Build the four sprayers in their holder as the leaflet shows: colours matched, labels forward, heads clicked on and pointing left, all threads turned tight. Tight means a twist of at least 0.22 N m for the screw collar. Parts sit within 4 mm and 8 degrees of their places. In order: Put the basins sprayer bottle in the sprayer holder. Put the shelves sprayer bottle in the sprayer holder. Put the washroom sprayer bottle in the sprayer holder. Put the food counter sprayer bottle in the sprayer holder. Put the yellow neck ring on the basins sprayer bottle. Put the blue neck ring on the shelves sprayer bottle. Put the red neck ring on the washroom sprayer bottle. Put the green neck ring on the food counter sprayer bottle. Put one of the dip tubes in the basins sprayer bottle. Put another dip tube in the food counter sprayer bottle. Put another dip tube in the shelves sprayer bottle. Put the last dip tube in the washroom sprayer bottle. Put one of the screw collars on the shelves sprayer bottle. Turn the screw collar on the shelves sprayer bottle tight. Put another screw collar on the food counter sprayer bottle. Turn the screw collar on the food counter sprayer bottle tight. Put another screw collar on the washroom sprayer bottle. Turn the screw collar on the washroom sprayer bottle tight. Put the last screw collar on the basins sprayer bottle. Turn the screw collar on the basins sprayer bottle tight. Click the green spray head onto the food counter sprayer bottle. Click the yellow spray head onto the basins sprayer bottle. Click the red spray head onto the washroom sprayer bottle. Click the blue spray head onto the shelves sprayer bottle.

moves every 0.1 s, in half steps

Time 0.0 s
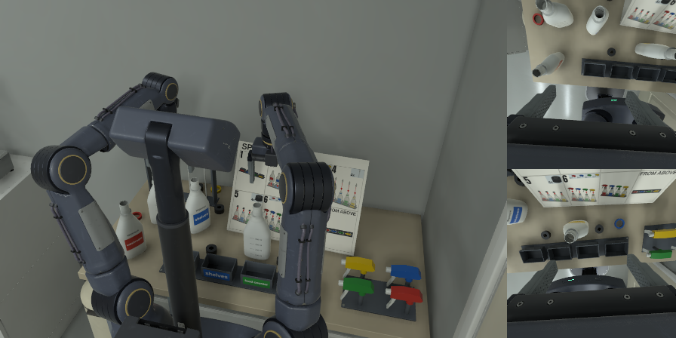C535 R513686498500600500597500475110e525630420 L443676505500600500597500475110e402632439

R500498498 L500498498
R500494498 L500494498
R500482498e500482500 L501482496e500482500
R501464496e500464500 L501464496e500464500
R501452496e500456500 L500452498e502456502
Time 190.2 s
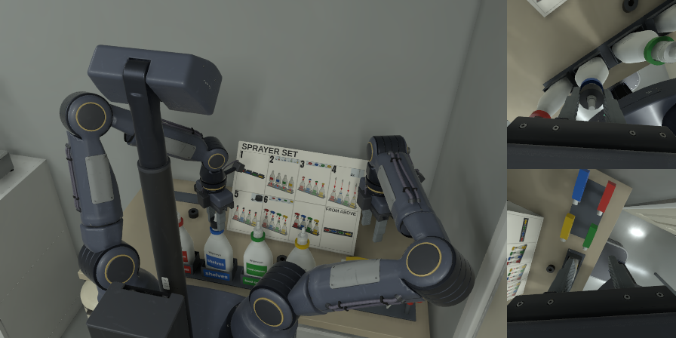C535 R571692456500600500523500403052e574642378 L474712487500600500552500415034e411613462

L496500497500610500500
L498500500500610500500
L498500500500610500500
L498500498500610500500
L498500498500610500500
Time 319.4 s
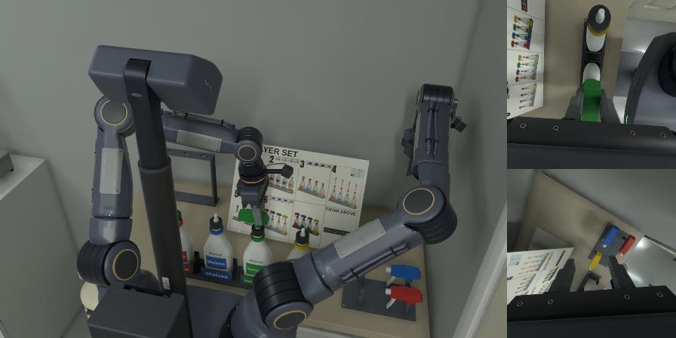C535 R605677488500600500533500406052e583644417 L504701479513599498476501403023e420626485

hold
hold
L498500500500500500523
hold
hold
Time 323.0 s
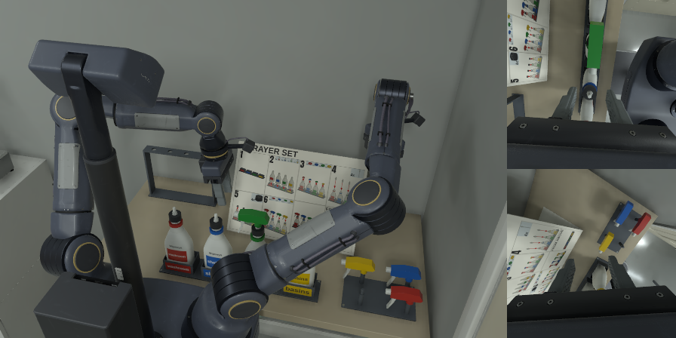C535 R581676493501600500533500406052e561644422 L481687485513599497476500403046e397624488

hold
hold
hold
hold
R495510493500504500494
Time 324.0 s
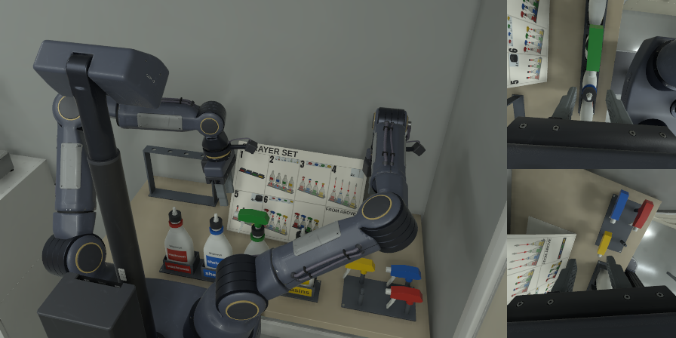C535 R581694487500600500513500401046e563646413 L482687484513599497476500403046e397624488

R487602464500534500500
R485606463500534500500
R487600466500532500500e509524465
R487598466500532500500e513528470
R488590470502526500500
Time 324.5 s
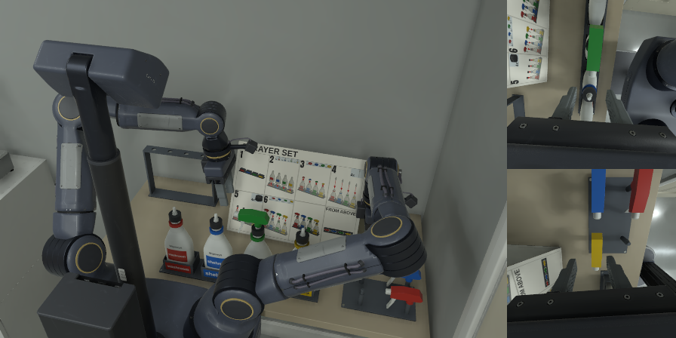C535 R578723478500600500482500402046e565651402 L483687484513599497476500403046e397624488

R491576478502518500500
R494554487500510500500
R497536493
R498516498500502500500
hold
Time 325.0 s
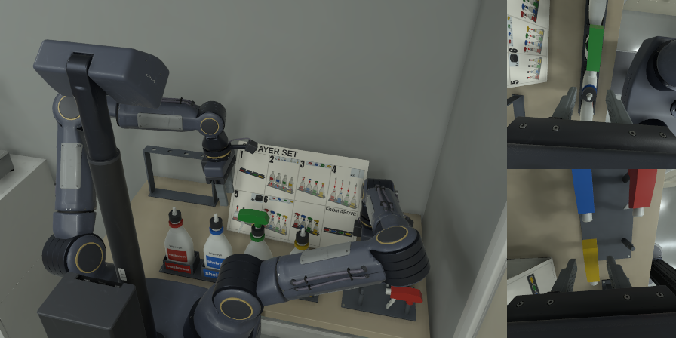C535 R578735475500600500475500403046e567656400 L482687484513599497476500403046e397624488

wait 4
R498496498
hold
hold
hold
R498516500
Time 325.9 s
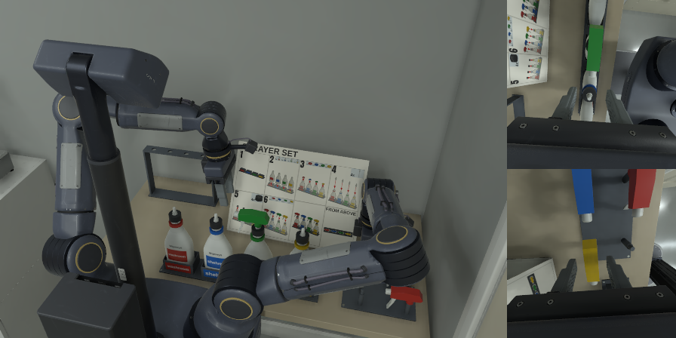C535 R578734475500600500475500403046e567655400 L482687484513599497476500403046e397624488

R498534500
R498540498
R500534498
R498520498
R498504500
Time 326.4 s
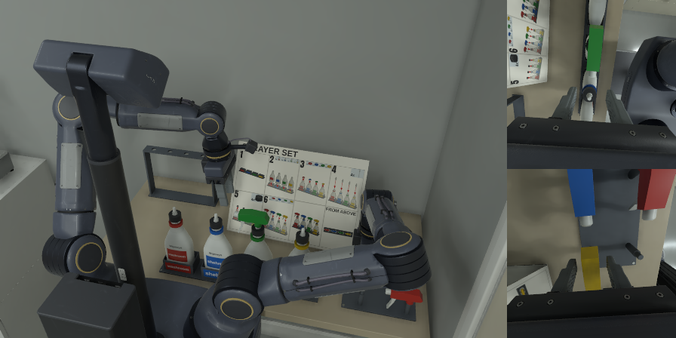C535 R578743475500600500475500403046e569660401 L483687484513599497476500403046e397624488

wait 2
R498498498500500500460
R498498498500500500460
R498498500500500500460
R496498499500500500460
hold
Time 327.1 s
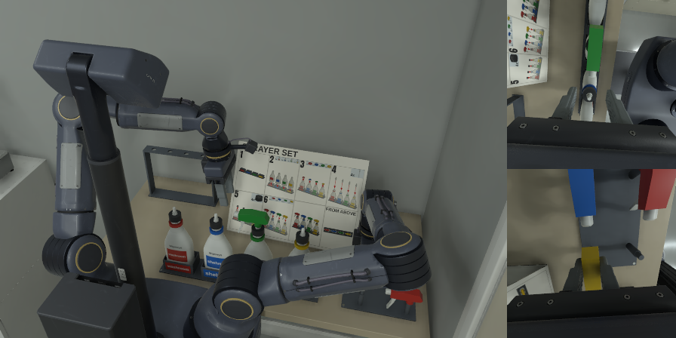C535 R578743475500600500475500403023e569660402 L482687484513599497476500403046e397624488

hold
R498488498
R498472498
R492452497
R485436492500498500500
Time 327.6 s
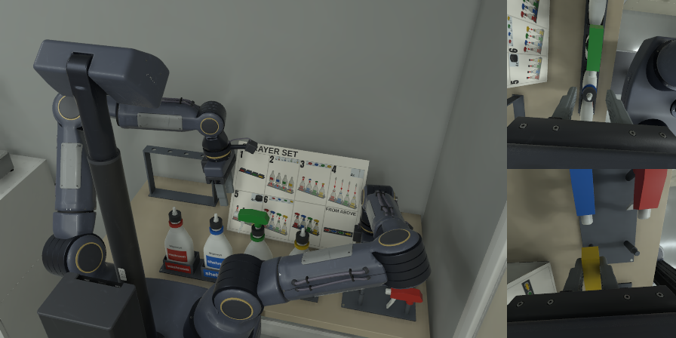C535 R578738475500600500475500403023e568657401 L482687484513599497476500403046e397624488

R470420481
R450410468500498500500e455440463
R433406460500498500500e444434455
R426406457500496500500e436436452
R422406454e435446450
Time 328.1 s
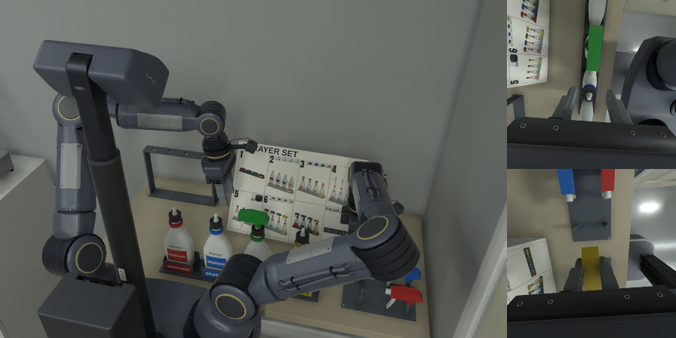C535 R564714467501600501478501403023e554640390 L482687484513599497476500403046e397624488

R422410456500498502500e445468449
R421416462500498502500e462486456
R415426471e478496470
R417440490e487492492
R421458513498502502500e487478518
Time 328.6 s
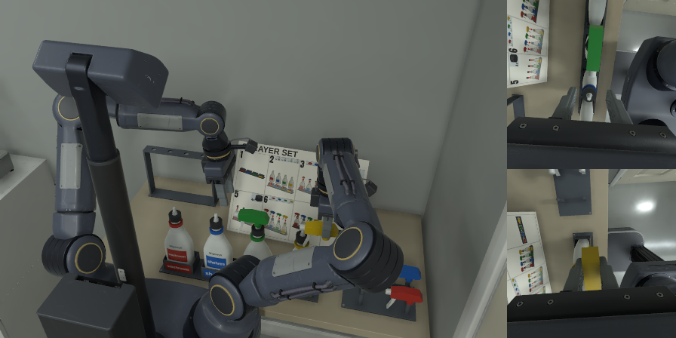C535 R543693459501600501479501402023e544635380 L482687484513599497476500403046e397624488

R431476526500504502500e487472532
R443492530500504500500e485472532
R460506522502504500500e488478527
R478516513e492488515
R490514502e497496506
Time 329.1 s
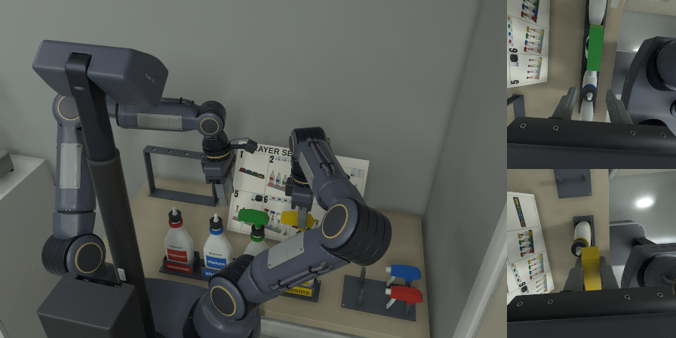C535 R530692465500600500476500403023e541628388 L482687484513599497476500403046e397624488

R496506499
hold
hold
hold
R501502508500502502500
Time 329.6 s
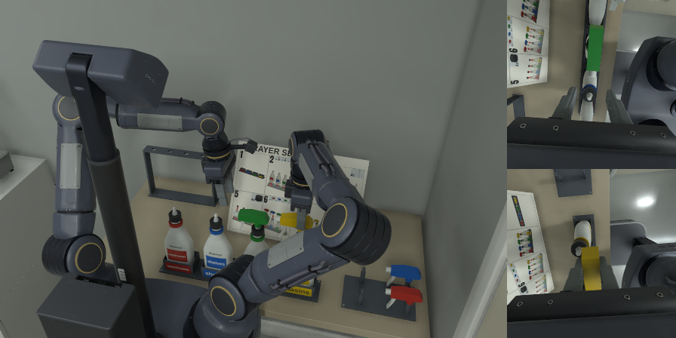C535 R530693465500600500476500403023e541628388 L482687484513599497476500403046e397624488

R505504519501502506500
R507504523501500506500
R505504521501500504500
R504504515502502502500
R503504508
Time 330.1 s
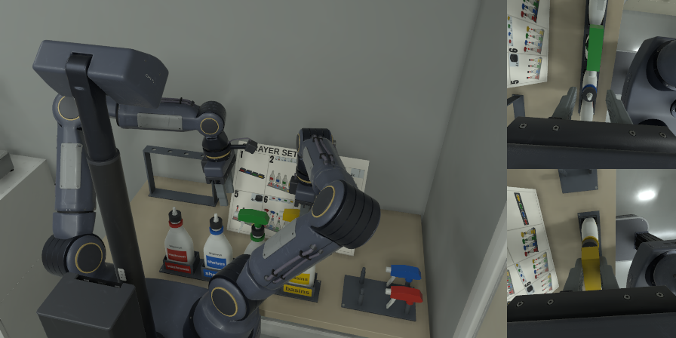C535 R532695471495600501474500403023e537624393 L482687484513599497476500403046e397624488

R500504502
R498506500
R498508498e504502503
R498510498
R498512498
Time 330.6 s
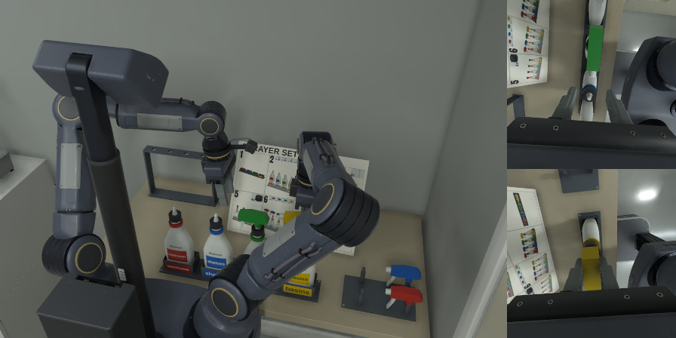C535 R532698471495600501474500403023e537624394 L482687484513599497476500403046e397624488

R496510497
R496506499
hold
R496500497500500502500
hold
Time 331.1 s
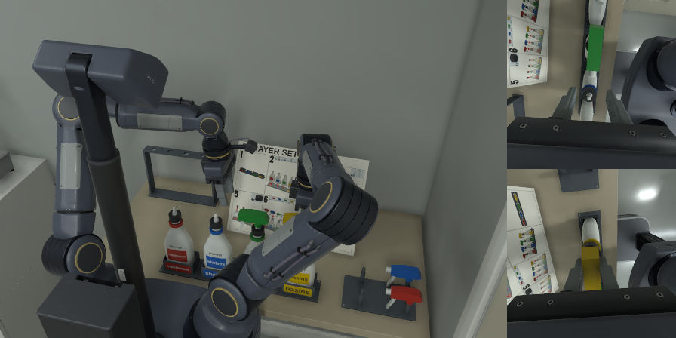C535 R532699471495600501474500403023e536623394 L482687484513599497476500403046e397624488

R498500498
R498502498
R498508498
R496516497
R496520497
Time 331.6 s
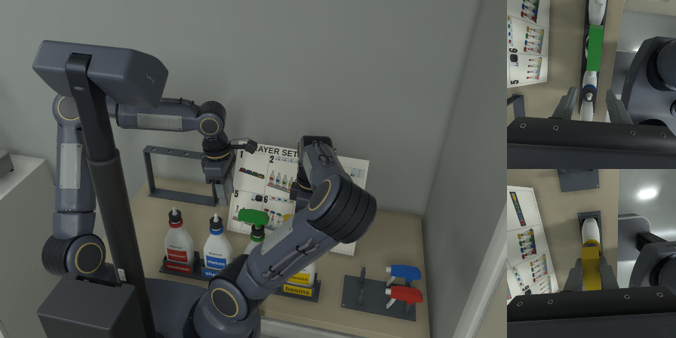C535 R532701471495600501474500403023e536623395 L482687484513599497476500403046e397624488

R496520497
R496524497
R498522498e499500506
R497522495
R497520495
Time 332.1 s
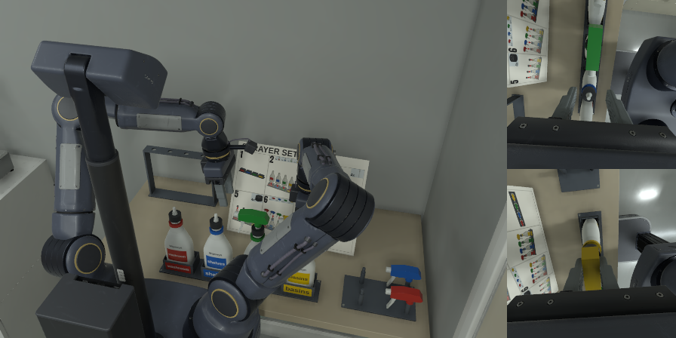C535 R532702471495600501474500403023e535622396 L482687484513599497476500403046e397624488

R497510495
R499500496
R499498496
R496498497
hold
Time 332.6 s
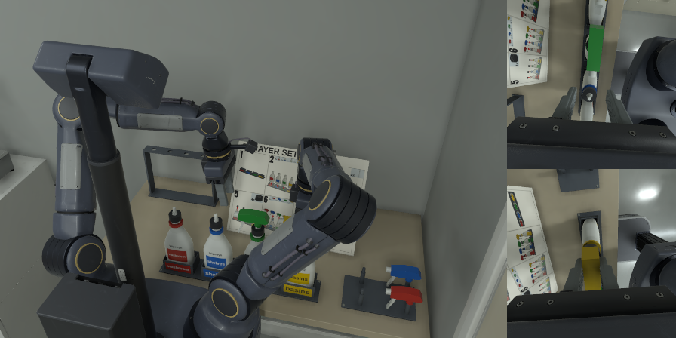C535 R532702471495600501474500403023e536623395 L482687484513599497476500403046e397624488

hold
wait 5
R496500499500500500523
hold
R498500498
hold
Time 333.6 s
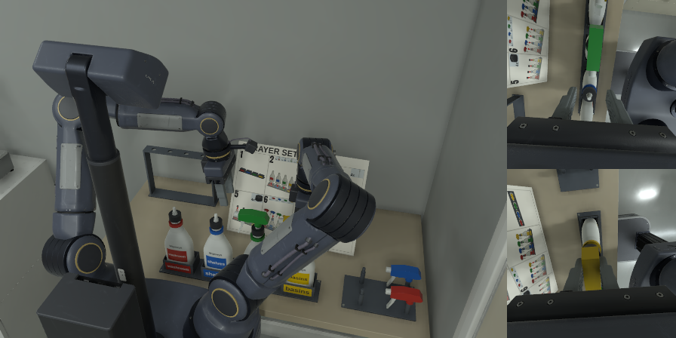C535 R532702471495600501474499403027e535622395 L482687484513599497476500403046e397624488

hold
hold
R496488497 L491500505500498500500
R496472497 L482500515500494500500
R500458498 L465500533502486502500
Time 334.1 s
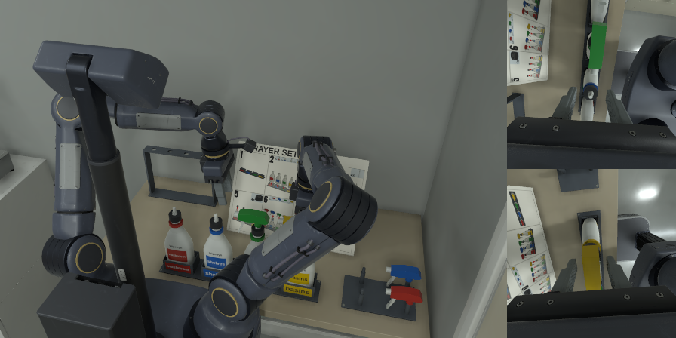C535 R532699471495600501474500403046e536623394 L481687486513599497478500402046e395624488

R505450497e512510490 L447502555501480504500
R517458492500500498500e514512488 L433504573499474504500
R538478487e510510487 L423506584499468504500
R561502481e510512485 L416506591501466506500
R583526472498500498500e513516484 L414506590501466506500
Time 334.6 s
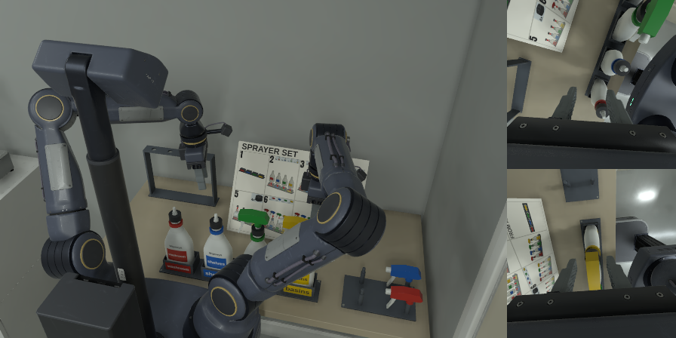C535 R541692469495600501475500403046e539626390 L462688506509600500504500400046e382623485

R596542468e514518484 L416506591501466506500
R602552465e520520487 L413506594499464506500
R600556464501500496500e526524488 L414506592499466506500
R598560464e532532489 L414506590499466506500
R598562464501498496500e536540489 L421506585499468506500
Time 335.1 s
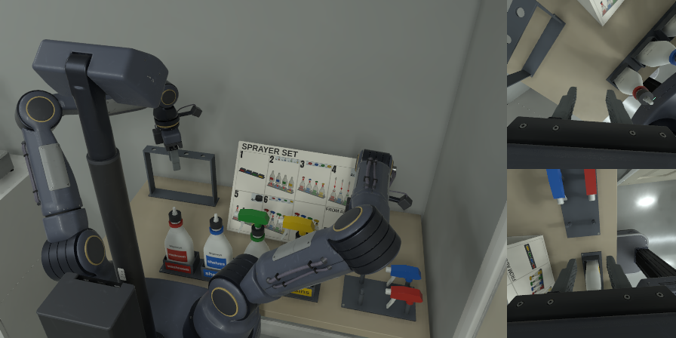C535 R568706460497600500474500403046e546633386 L439690532504600501537500407046e374624485

R594562465499498496500e540546492 L431506573499472506500
R596564464499500496500e544552492 L443504560499476504500
R596562464e542554492 L462502539500484502500
R590564467501500496500e541556496 L476500523500492502500
R577564473
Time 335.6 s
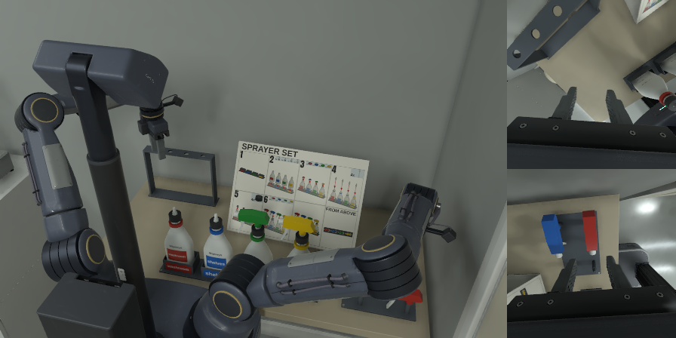C535 R595724451498600500475499403046e558648384 L426691546500600500553500415046e373628488

R553556482501500496500
R530546486
R511524496
R500508498
R498500500
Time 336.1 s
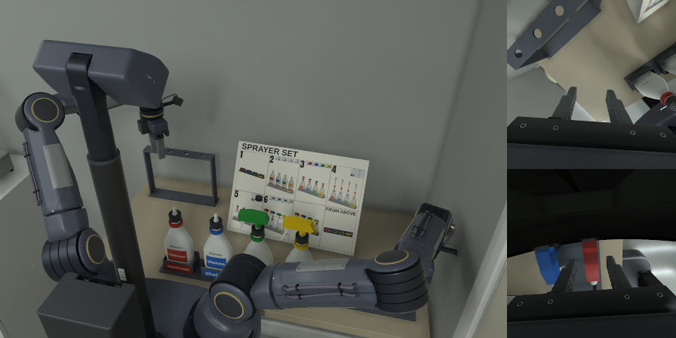C535 R603735448500600500475500403046e562655384 L426691546500600500553500415046e373628488

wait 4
R498496500
hold
hold
hold
R498516498
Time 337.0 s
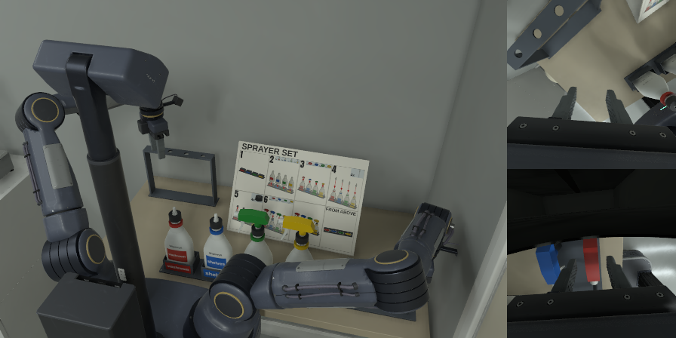C535 R603735448500600500475500403046e562655384 L426691546500600500553500415046e373628489

R500534498
R500538498
R500534498
R498520500
hold
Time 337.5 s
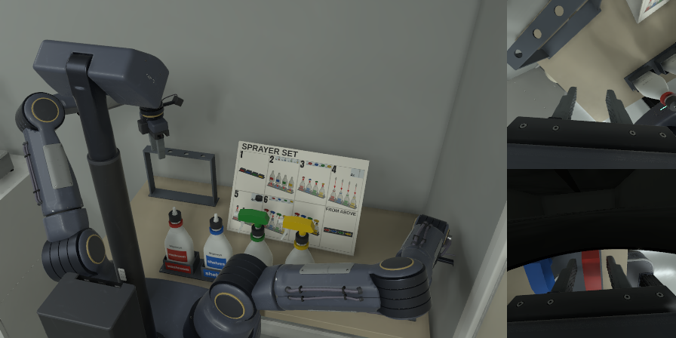C535 R603743448500600500475500403046e564660385 L426691546500600500553500415046e373628489

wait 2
R498498498500500500460
R498498498500500500460
R498498498500500500460
hold
R498496500500500500470
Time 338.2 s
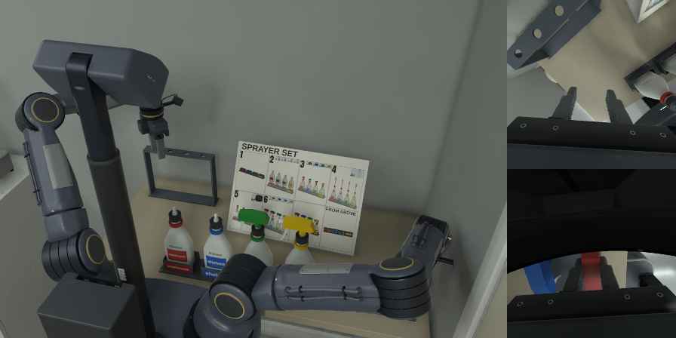C535 R603743448500600500475500403023e564660385 L426691546500600500553500415046e373628489

hold
R498488498
R498474498
R492460499
R482450499
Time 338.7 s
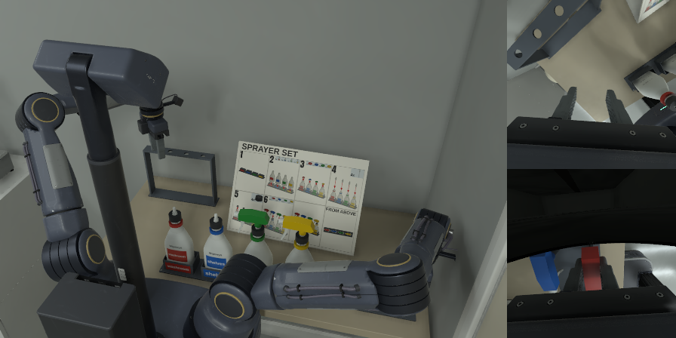C535 R603737448500600500475500403023e563657385 L426691546500600500553500415046e373628489

R459444502
R431444504
R406446506e455442487
R396452509e451444489
R390454508e447442492
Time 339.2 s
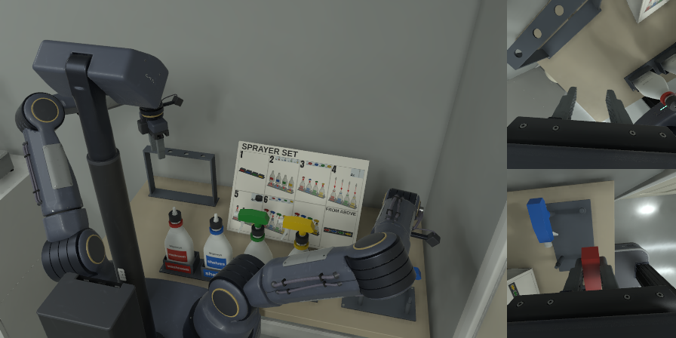C535 R581723450501600500475500403023e552642382 L426692546500600500553500415046e373628489

R385456509e444444494
R383460509e446454494
R381462511e455468491
R379462510e467482489
R381464511e481492489
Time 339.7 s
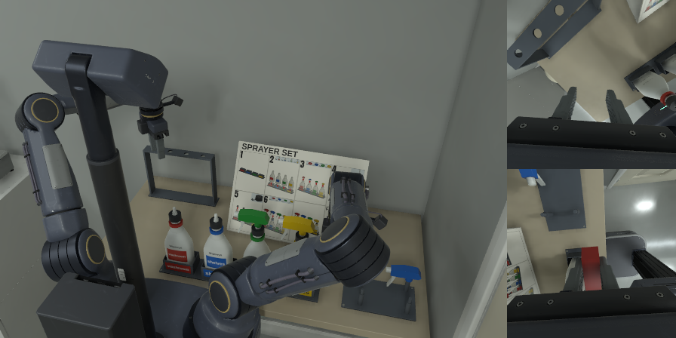C535 R549713453501600500475500403023e539631379 L426692546500600500553500415046e373628489

R385466513e492494499
R384468517e498492512
R382468521e498486524
R383468523e496480538
R385468525e491472549
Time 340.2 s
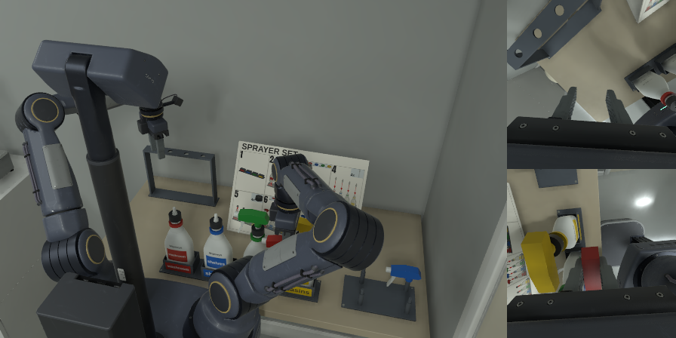C535 R518704458501600499475500403023e537627384 L426692546500600500553500415046e373628489

R382470529502498502500e479462560
R384470533e466458568
R383470537e453456572
R387472540
R387472542502498502500 L498498498
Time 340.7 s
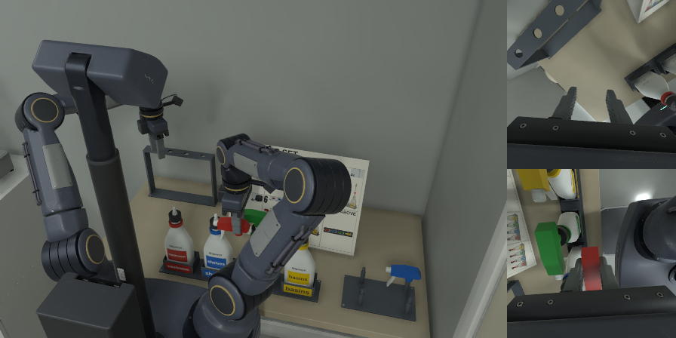C535 R487697468501600499476500403023e526616402 L426692546500600500553500415046e373628489

R386472544
R386474548
R392476547
R396478547
R407482543e418492547
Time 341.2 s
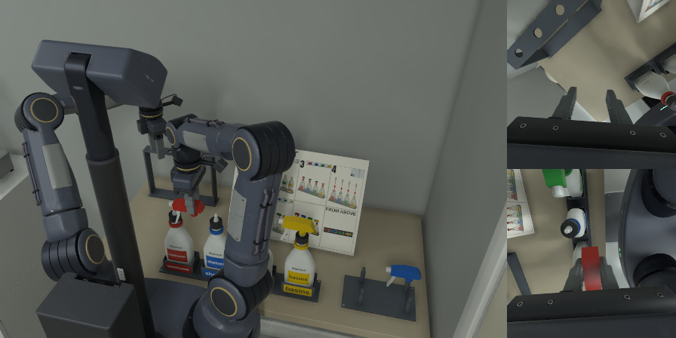C535 R458692480501600499477499403023e504609419 L426692546500600500553500415046e373628488

R418488538e425498540
R431494532
R446500524
R461508517
R478514509
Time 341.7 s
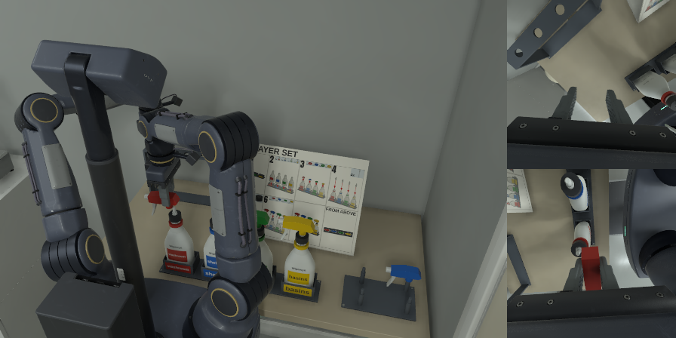C535 R442692487500600500477500403023e488609428 L425692546500600500553500415046e373628488

R491512505
R498504500500500500500
hold
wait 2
R502498498
R505498497
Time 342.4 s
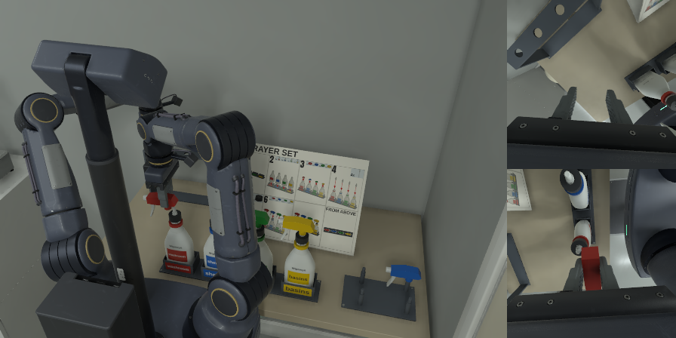C535 R441693488500600500477500403023e487609429 L425692546500600500553500415046e373628488

hold
R503500496
hold
hold
R505502507502500502500
R510504518501502506500
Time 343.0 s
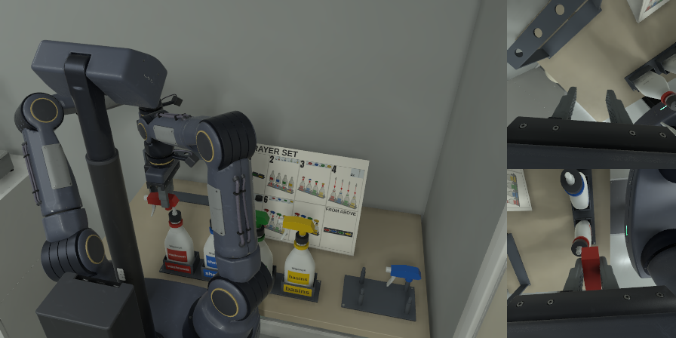C535 R442694489500600500477500403023e487609429 L425692546500600500553500415046e373628488

R513504522501502506500
R511504520501500504500
R508504513501500504500
R505506507
R502506500
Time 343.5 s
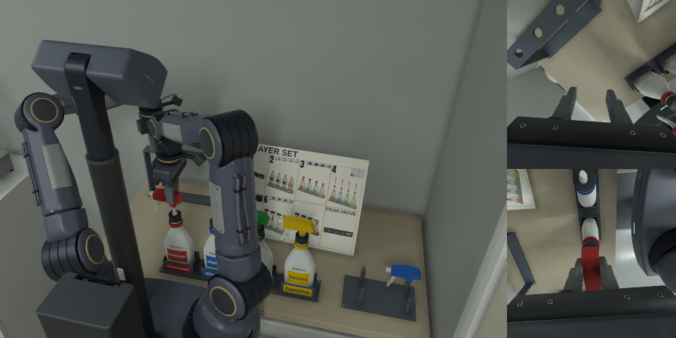C535 R444695494495600501476499403023e488610432 L425692546500600500553500415046e373628488

R500506498
R500508498
R502510498
R502512498
R501512496
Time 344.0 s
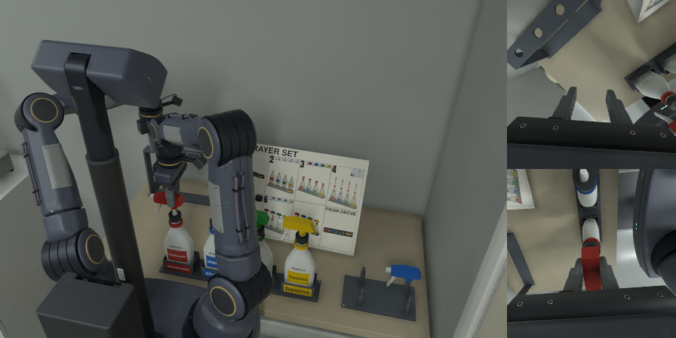C535 R444698494496600501476500403023e487610433 L425692546500600500553500415046e373628488

R501506496
hold
R500502498
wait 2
R500508498
R500516498
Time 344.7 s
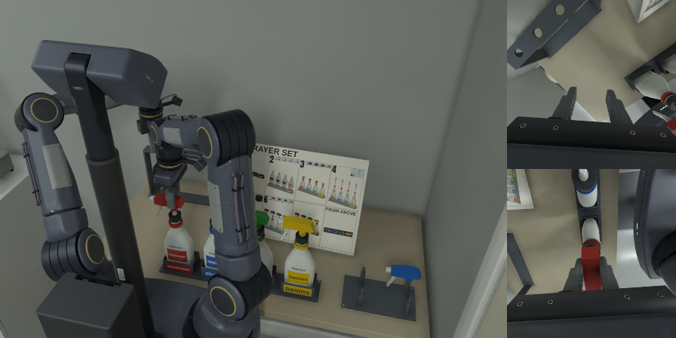C535 R444700494496600501476500403023e487610433 L426692546500600500553500415046e373628488

R501522496
R501522496
R501526496
R500526498500500500500
hold
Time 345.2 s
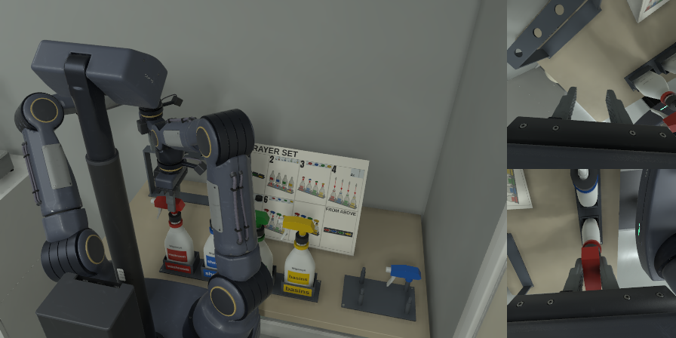C535 R444702494495600501476500403023e486610434 L426692546500600500553500415046e373628489

hold
R501510496
R501500496
R501498496
hold
hold
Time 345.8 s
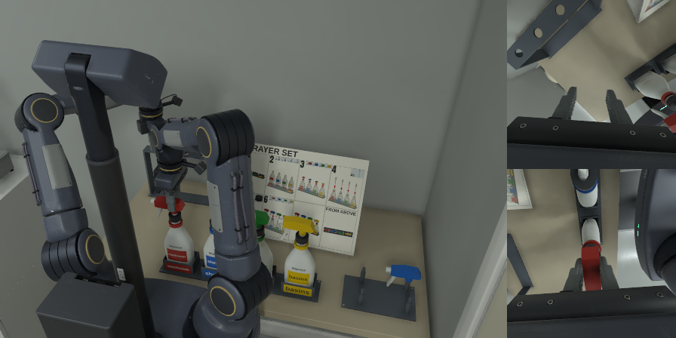C535 R444702494495600501476500403023e486610433 L425692546500600500553500415046e373628488

hold
R500498498500500500523
hold
hold
hold
hold
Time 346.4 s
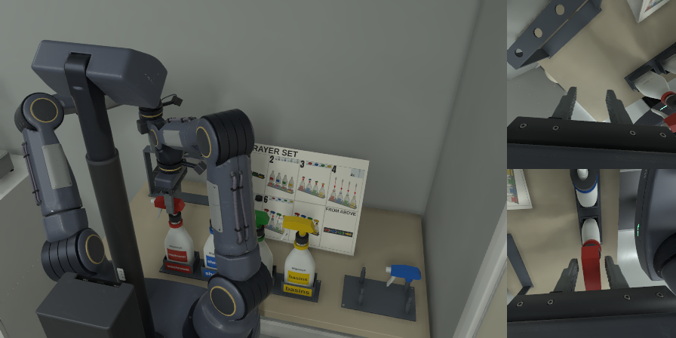C535 R444702494496600501476500403046e486610433 L425692546500600500553500415046e373628488

hold
R502498498
R502484498
R503466496
R505452495
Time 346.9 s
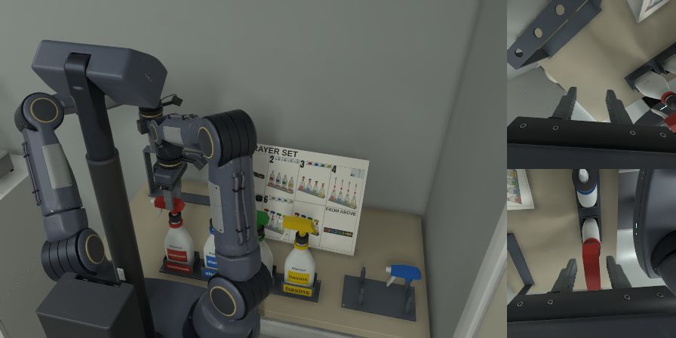C535 R445697494495600501476500403046e488610432 L425692546500600500553500415046e373628488

R515448496
R538458491
R565470487500500502500
R592480481
R612484478
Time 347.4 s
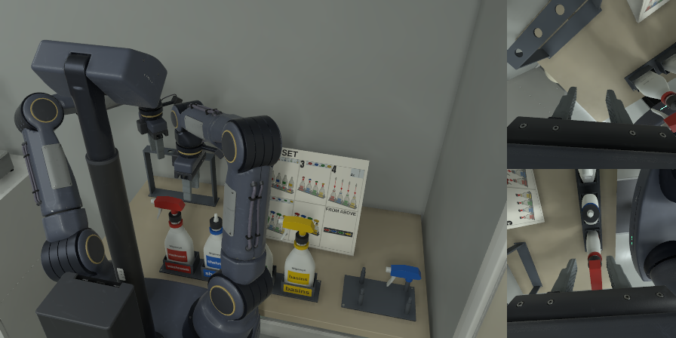C535 R461688491494600501476500403046e499609425 L425692546500600500553500415046e373628488

R617488477
R619492477500500500500
R621494477
R617494477500500500500
R617494477500500500500
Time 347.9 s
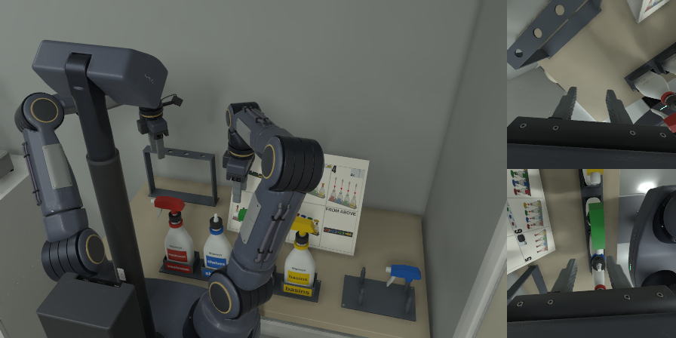C535 R493686485493600501476500403046e516611412 L426692546500600500553500415046e373628488

R619496477
R617500477500498498500
R616502479
R616506479500500500500
R616510479
